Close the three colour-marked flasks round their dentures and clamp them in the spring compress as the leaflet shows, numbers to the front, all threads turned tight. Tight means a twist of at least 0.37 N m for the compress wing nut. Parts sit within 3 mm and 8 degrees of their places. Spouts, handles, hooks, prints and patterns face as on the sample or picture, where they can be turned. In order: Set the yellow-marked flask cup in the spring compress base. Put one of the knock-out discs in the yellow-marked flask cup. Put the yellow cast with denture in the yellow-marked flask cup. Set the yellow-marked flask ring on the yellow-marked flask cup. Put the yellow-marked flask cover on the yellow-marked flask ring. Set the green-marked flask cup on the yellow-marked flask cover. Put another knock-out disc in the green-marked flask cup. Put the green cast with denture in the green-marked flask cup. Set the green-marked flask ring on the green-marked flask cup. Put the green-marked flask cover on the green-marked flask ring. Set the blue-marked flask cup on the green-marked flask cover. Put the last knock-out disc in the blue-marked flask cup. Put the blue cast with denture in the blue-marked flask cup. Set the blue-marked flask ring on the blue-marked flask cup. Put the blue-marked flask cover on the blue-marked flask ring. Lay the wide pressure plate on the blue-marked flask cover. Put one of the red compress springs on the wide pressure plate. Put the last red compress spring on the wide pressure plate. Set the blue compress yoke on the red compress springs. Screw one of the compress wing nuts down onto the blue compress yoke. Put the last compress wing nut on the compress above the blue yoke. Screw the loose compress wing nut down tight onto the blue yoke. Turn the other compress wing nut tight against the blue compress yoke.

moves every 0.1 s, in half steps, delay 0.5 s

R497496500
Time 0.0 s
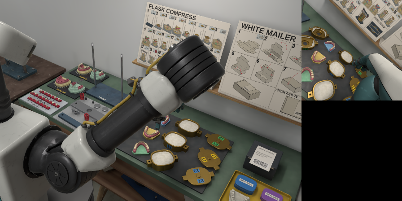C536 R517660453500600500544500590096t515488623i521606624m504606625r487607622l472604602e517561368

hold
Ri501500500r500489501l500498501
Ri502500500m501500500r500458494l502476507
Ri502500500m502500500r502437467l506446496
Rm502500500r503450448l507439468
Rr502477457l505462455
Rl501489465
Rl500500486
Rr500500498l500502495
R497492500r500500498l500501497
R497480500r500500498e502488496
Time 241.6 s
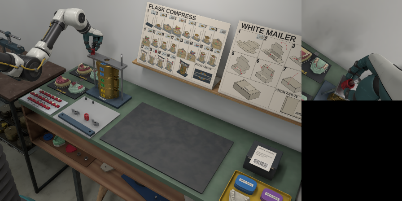C536 R432664584500600500556500583020t514528624i524563625m506563625r490543556l478542551e381644500

R488420484r500500502
R478440464r500500502l501500501
R469474440l501500501
R467520413
R478558397l500499501
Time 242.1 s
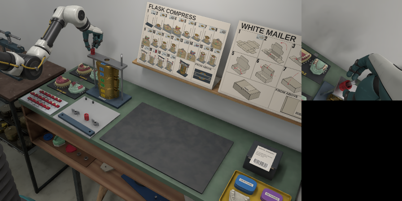C536 R432659584500600500556500583027t515526624i524568625m506568625r490540563l478540557e382643501

R493586390
R503598391498498501500
R507600395l501500501
R509600397
R509602397
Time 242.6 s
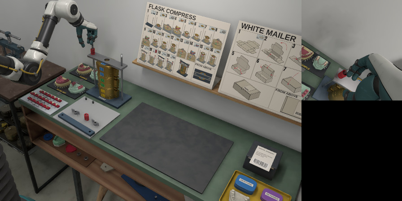C536 R427653572500600501556499583028t515525624i524568625m506568625r490540566l479540558e381647497

R509602397
R509602397500498500500
R510600399
R509592406
R508576423
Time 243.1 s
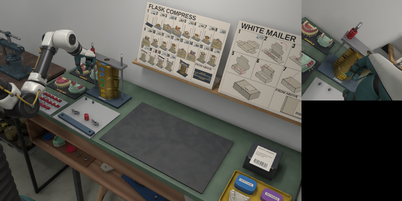C536 R429676548500600500555500583028t515525624i524568625m506568625r490540566l479539560e386663466

R504550449
R500526477
hold
hold
hold
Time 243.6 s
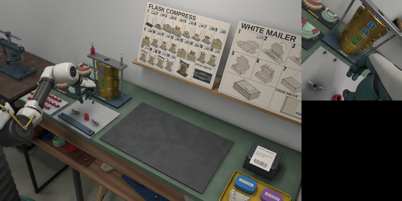C536 R431699524500600500554500584027t515525624i524568625m506568625r490540566l479539560e392663431

hold
hold
hold
R499498503
hold
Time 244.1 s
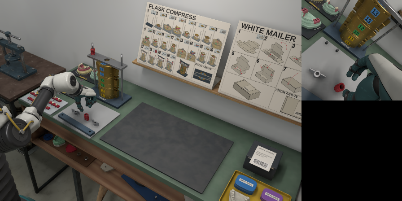C536 R431705520500600500554500584027t515525624i524568625m506568625r490540566l479539560e392660423

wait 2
R498512501
R498528501
R498544501
R499548503
R498544501
R498532501t500505500i500496500m500495500
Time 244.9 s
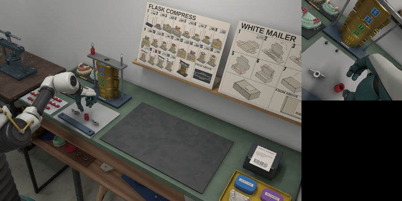C536 R432705520500600500554500584027t515525624i524568625m506568625r490540566l479539560e392661423

R498516501
R498506501i500495500m500495500
Rt500504500i500495500m500495500
Rt500504500i500495500m500495500
Rt500499500i500495500m500499500
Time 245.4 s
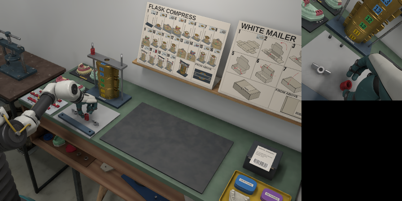C536 R432715520500600500554500584027t515526624i524568625m506568625r490540566l479539560e387664426

Rt500503499i500499499m500499499
Rt501508498i499498499m500497498r500500498l500500498
Rt501512497i499498499m500496498r500500497
Rt501508498l501500497
R499488503i499496499r500500497
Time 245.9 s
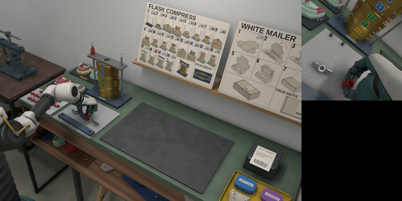C536 R432717520500600500554500584016t515530625i524561626m506561626r490540566l479539560e386664426

R502472503t500507498r500500497l501500498
R512442512r500500497l500500498
R524410525
R539388537t500508498r500500497l500500498
R545380545
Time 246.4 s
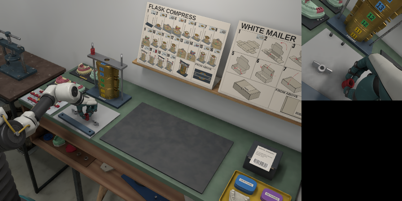C536 R432717520500600500555500584014t516532624i524561625m506561625r490540563l479539557e386664426

R550380549r500501497l500501498
R551380551500502500500
R554382552
R554382552r499501499l500501499
R554382552
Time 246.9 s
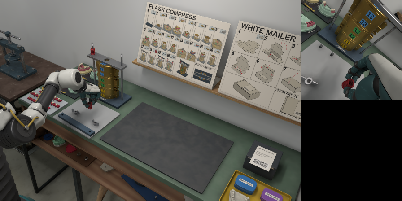C536 R437700525500600500554500584014t515532624i523561625m506561625r490540559l479540554e395660428

R554382552
R553388554r500502499l500501499
R556390559501502497500
R557404564
R556426567
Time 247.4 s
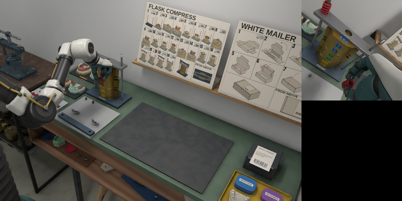C536 R450673536500600500555500583014t515532624i523561625m506561625r490541557l478541552e409651442

R547458563t499509498i500495499m500495499
R535486551t500510497i500494498m500495498
R520500534i499494498
R509502515t500511497
hold
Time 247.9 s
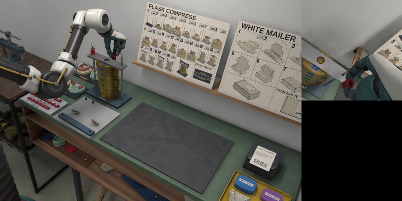C536 R464648550500600500556500583014t515532624i523561625m506561625r490543556l478542551e413642468

hold
hold
hold
hold
R496496498
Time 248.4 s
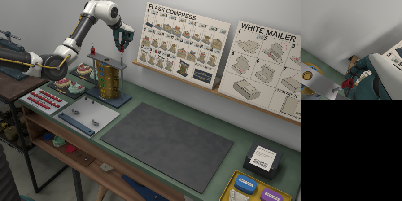C536 R471646560500600500556500583013t515532624i524560625m506561625r490543556l478542551e411633485

R495496496
hold
hold
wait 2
R496500498
R495504496498500501500
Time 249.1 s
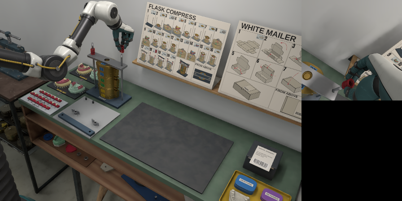C536 R470646559501600500556499583014t515532624i524560625m506561625r490543556l478542551e411634484

R497508495
R498508497t502511497
R496510498
R496510498t501510497i499496498
R496510498t500507498i500497499m500497499
R497508499
R497508499
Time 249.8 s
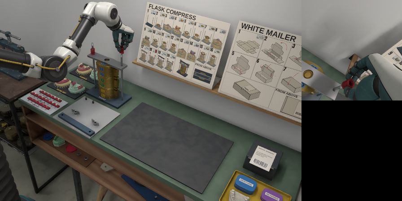C536 R470647559500600500556500583014t515532624i524560625m506561625r490543556l478542551e411634484

R497508499i499496499
R496510498
R496510498
R496508498
R497508499
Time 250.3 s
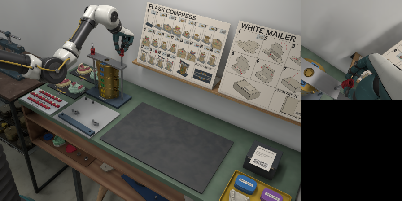C536 R470651559500600499556500583014t515532624i524561625m506561625r490543556l478542551e410635483

R497510499
R497510499
R496508498
R496508498
R496508498
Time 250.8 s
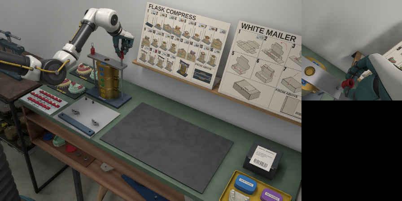C536 R470654559500600499556500583014t515532624i524561625m507561625r490543556l478542551e410637482

R497510499
R497510499
R496510498
R496508498
R496508498
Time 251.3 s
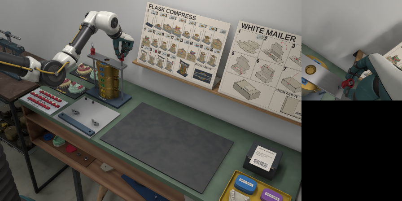C536 R470657559500600499556501583014t515532624i524561625m507561625r490543556l478542551e409638482

R497508499
R497510499
R497510499
R496508498
R496504498
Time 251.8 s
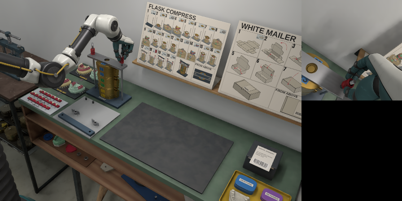C536 R470660559500600499556500583014t515532624i524561625m507561625r490543556l478542551e409639481

hold
hold
R497496499
hold
Rt500505499i499497499m500498499
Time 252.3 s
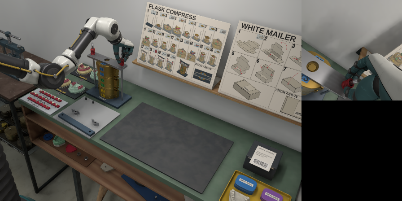C536 R470663559500600499556501583014t515532624i524561625m507561625r490543556l478542551e408640480

Rt500501500i500499500m500499500
R496494498t500498500i500502500m500502500
Rt500497500i500504500m500504500
Rt500495500i500506500m500507500r500500501l500500501
Ri500505500r500498504l501498503
Rm500503500r500499503l501497504
R499494498r500498506l500499504
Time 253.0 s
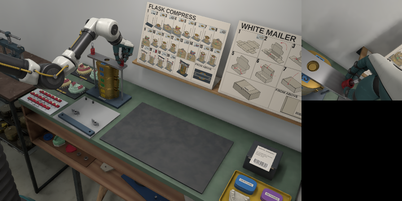C536 R470664559500600499556500583015t515531624i524561625m507561625r490543556l478542551e408640480

R497476499l500500502
R496452498r500500504l500500502
R492430495r500500502
R491422489r500500502l500500502
R478438471r500500502
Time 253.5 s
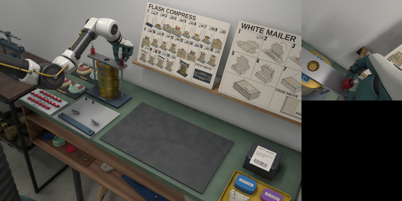C536 R470663559500600499556500583027t515526625i524567625m507568626r490541559l478540554e408640480

R462466448t500498500i500502500m500502500r500500502l501500502
R444512429500502500500t500497500i500504500m500503500
R431544420t500497500
R425570421l500499501
R424582427
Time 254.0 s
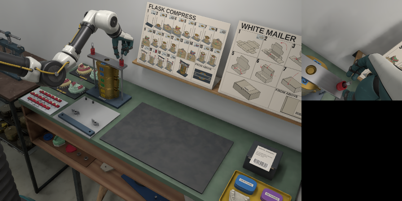C536 R470653558500600500556500583027t515526625i524568625m507568626r490540564l478540557e410637481

R424588431
R425592433499502503500
R427590436
R427592436
R427592436500502500500
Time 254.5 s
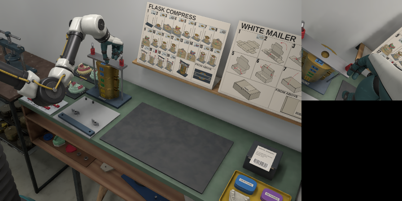C536 R458656543501600500557499582034t515523625i524572625m507571626r490540566l479540559e413645459

R427592436
R427590436
R429590435
R437580445500502500500
R451564457
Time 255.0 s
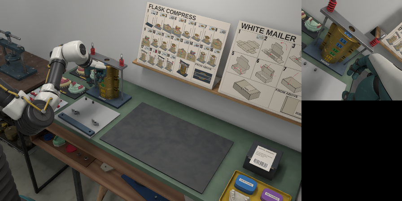C536 R441678528500600500558500582034t515522625i524572625m507571626r490540566l478539560e409651432

R469538475
hold
R496502500
hold
hold
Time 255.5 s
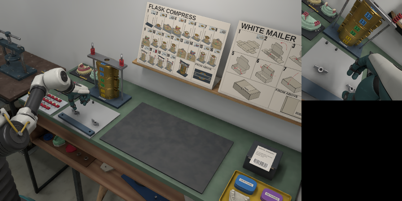C536 R425699513500600500559500581034t515522625i524572625m507571626r490540566l478539560e392658415

hold
hold
R499498505
hold
hold
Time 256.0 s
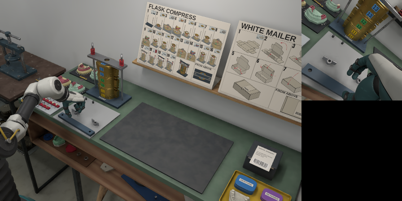C536 R421704509501600500559500581034t515522625i524572625m507571626r490540566l478539560e386660412

hold
R498518501
R498540501
R498560501
R498564501
R497556502
R497540502
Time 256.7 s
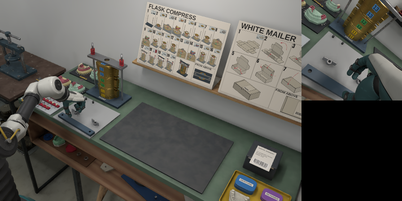C536 R421705510500600500559500581034t515522625i524572625m507571626r490540566l478539560e385660412

R499520503500500500500
Rt500506500i500495500m500494500
R499502503
R498500501t500506500i500495500m500494500
R498500501t500500499i500495500m500499500
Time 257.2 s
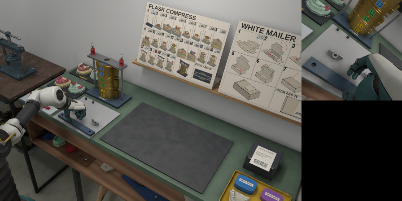C536 R421717510500600500559500581034t515522625i524572625m507571626r490540566l478539560e378664415

Ri500495500
Rt501514496i499494498m499493497r500500499l501500499
Rt503528491i498490496m499487494r500500497l501500497
Rt504537485i497485494m499483492
Rt504535486r500500497l501500497
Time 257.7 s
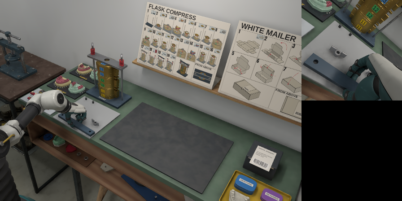C536 R421720510500600500559500581026t515526625i524567625m507567626r490540566l478539560e377665416

Ri498484495r500500497l501500497
R499488503r500500497
R501474506r500500497l500500498
R507446519r500500497l500500498
R515414540
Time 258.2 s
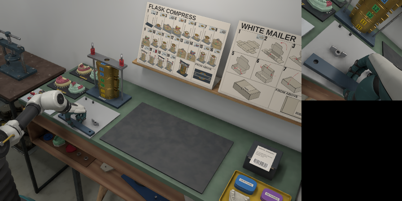C536 R421720510500600500559500581022t515528624i524565625m506565625r490540564l479539557e377665416

R523388558
R528384570500498500500r500501498l500501499
R532386577
R531392579
R534392580500498500500i497484494r499501499l500501499
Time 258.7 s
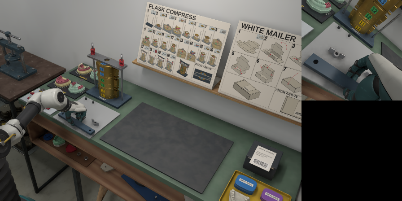C536 R422717510500600500559500580022t515528624i524565625m506565625r490540560l479539554e379664416

R532394581
R534392580
R532392581r500502499l500501499
R534392580502498499500
R535392582
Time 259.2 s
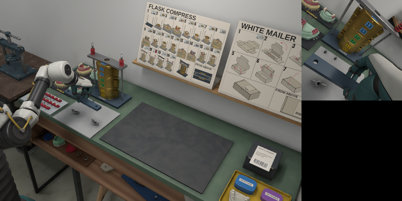C536 R429693526500600500559500581022t515528624i524565625m506565625r491541557l479540552e391663431

R536394583
R537396585501498497500
R539410584
R542430582
R540458571
